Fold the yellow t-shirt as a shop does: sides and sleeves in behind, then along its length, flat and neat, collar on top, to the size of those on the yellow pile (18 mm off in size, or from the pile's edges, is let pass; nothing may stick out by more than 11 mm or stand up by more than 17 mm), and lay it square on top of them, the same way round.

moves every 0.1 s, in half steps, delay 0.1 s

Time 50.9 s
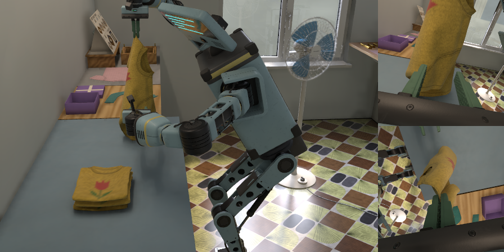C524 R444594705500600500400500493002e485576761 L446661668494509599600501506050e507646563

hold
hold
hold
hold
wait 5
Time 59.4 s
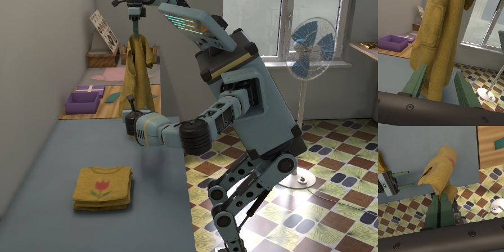C524 R444594705500600500494500600002e488573760 L446661668494509599600500506050e507645563

L498460518504500500494
L497448522e486476506
L497444526504500500497e482470508
L499446526504500500500e484478508
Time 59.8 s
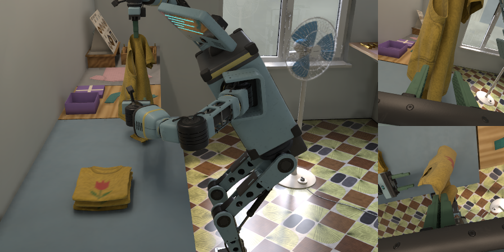C524 R444594705500600500494500600002e488572760 L446651672494506600600500506040e505642564

L498454520
L498466514502500500500
L500480508
L500490504502500500500
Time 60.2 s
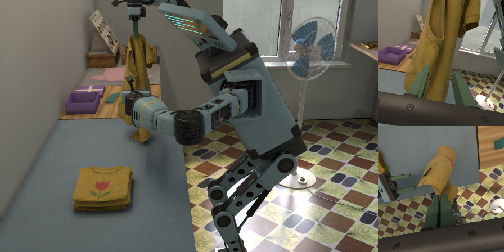C524 R444594705500600500494500600002e488573760 L446642676494504600600500506040e502638565

hold
hold
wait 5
L500498502500498500500
L500496506500494500500
